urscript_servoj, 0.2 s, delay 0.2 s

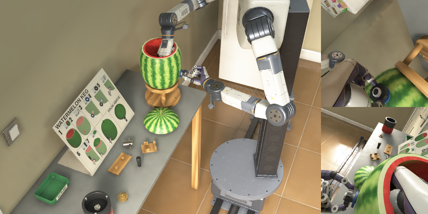R joints 48 27 -63 104 70 -68 6, 427 30 233, -31 7 -95, 43 90 -8, 0, tips 6 37 123, 18 51 125, 6 45 63, -10 43 56, -21 42 51. L joints -23 33 -29 118 -71 18 -16, 368 49 194, 94 -34 0, 34 92 18, 19, tips 15 -23 124, 15 -69 125, 6 -45 63, -10 -43 56, -22 -42 51. Torso joints 920. Base. Camera 323 1679 1593, 8 -71 -70, -100 -6 -5
servoj([0.8294, 0.4676, -1.1076, 1.8208, 1.2139, -1.1928, 0.1032]) # right
rq_move(255) # right
set_thumb([0.006, 0.037, 0.123]) # right
set_index([0.018, 0.051, 0.125]) # right
set_middle([0.006, 0.045, 0.063]) # right
set_ring([-0.010, 0.043, 0.056]) # right
set_little([-0.021, 0.042, 0.051]) # right
servoj([-0.4058, 0.5687, -0.5060, 2.0653, -1.2374, 0.3141, -0.2742]) # left
rq_move(204) # left
set_thumb([0.015, -0.023, 0.124]) # left
set_index([0.015, -0.069, 0.125]) # left
set_middle([0.006, -0.045, 0.063]) # left
set_ring([-0.010, -0.043, 0.056]) # left
set_little([-0.022, -0.042, 0.051]) # left
set_torso([0.920])
set_base([0.000, 0.000, 0.0000])

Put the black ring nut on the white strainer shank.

servoj([0.8276, 0.4682, -1.1089, 1.8216, 1.2118, -1.1897, 0.0996]) # right
set_thumb([0.010, 0.055, 0.117]) # right
set_index([0.020, 0.036, 0.119]) # right
set_middle([0.006, 0.044, 0.063]) # right
servoj([-0.0144, 0.8687, -1.0430, 2.1285, -1.2620, -0.1545, -0.1912]) # left
rq_move(244) # left
set_thumb([0.017, -0.039, 0.120]) # left
set_index([0.017, -0.055, 0.121]) # left
set_middle([0.006, -0.044, 0.063]) # left
set_ring([-0.011, -0.042, 0.056]) # left
set_base([0.000, 0.000, -0.0002])
